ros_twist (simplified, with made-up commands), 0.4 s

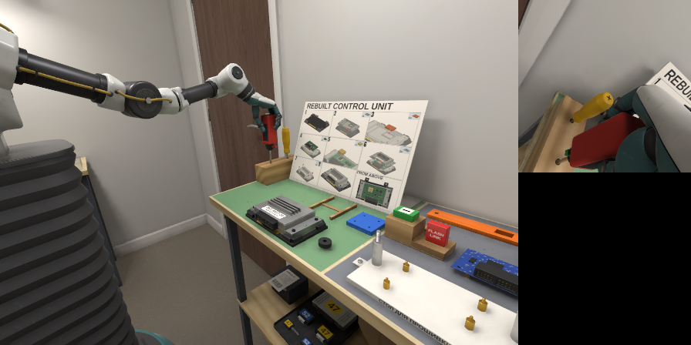R 736 -196 207, 6 -9 -99, 95 -29 8, 34, tips 0 23 122, 19 69 125, 2 75 126, -16 63 122, -28 65 109. Base. Camera 69 -874 356, 63 71 -32, 72 -68 -9

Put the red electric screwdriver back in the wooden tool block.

twist: {linear: {x: 0.001, y: 0.001, z: -0.053}, angular: {x: 0.00, y: 0.00, z: 0.00}}
gripper: {position: 0.020}
thumb: {thumb_x: 0.000, thumb_y: 0.000, thumb_z: 0.000}
index: {index_x: 0.000, index_y: 0.000, index_z: 0.000}
middle: {middle_x: 0.000, middle_y: 0.000, middle_z: 0.000}
ring: {ring_x: 0.000, ring_y: 0.000, ring_z: 0.000}
little: {little_x: 0.000, little_y: 0.000, little_z: 0.000}
cmd_vel: {linear: {x: 0.000, y: 0.000}, angular: {z: 0.000}}
